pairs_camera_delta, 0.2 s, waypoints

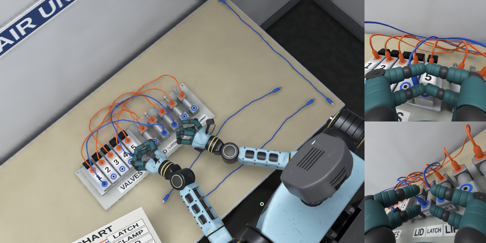R -18 15 1701, -85 -45 27, 45 -36 82, 13, tips 19 -15 109, 19 15 109, -19 14 109, -19 -15 109. L -169 103 1680, -77 -43 47, 58 -77 25, 0, tips 19 7 109, 19 -6 109, -19 -7 108, -19 7 108. Base. Camera 1703, -4 -33 -94

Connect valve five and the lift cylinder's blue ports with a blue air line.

R: position x=+0 y=+0 z=+0 grip=-1 thumb thumb_x=+0 thumb_y=+0 thumb_z=+0 index index_x=+0 index_y=+0 index_z=+0 middle middle_x=+0 middle_y=+0 middle_z=+0 ring ring_x=+0 ring_y=-1 ring_z=+0 | L: position x=-1 y=+1 z=+0 rotation rx=-0.3 ry=+0.7 rz=-1.0 grip=+2 thumb thumb_x=+0 thumb_y=+5 thumb_z=+0 index index_x=+0 index_y=-4 index_z=-1 middle middle_x=+0 middle_y=-3 middle_z=+0 ring ring_x=+0 ring_y=+4 ring_z=+0 | base forward=+0 left=+0 turn_left=+0.0
